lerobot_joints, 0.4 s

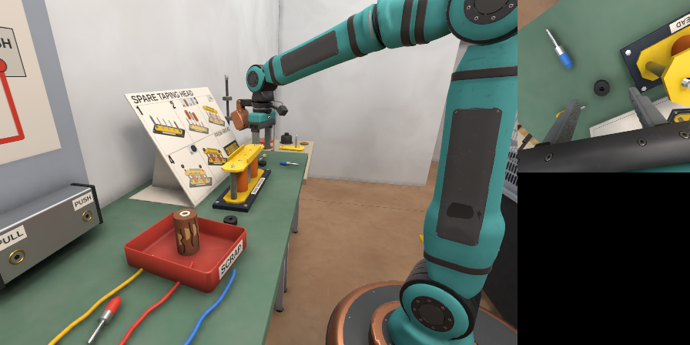R joints 33 -1 108 0 73 -16, 548 -310 71, 0 1 -100, 29 96 1, 72. Camera 377 552 303, 19 -92 -35, -98 -21 0
{"j1.pos": 32.6, "j2.pos": -0.7, "j3.pos": 107.8, "j4.pos": 0.3, "j5.pos": 72.7, "j6.pos": -15.7, "grip.pos": 65}

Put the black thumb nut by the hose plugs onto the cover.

{"j1.pos": 32.9, "j2.pos": 0.1, "j3.pos": 109.9, "j4.pos": 0.4, "j5.pos": 70.0, "j6.pos": -24.0, "grip.pos": 65}
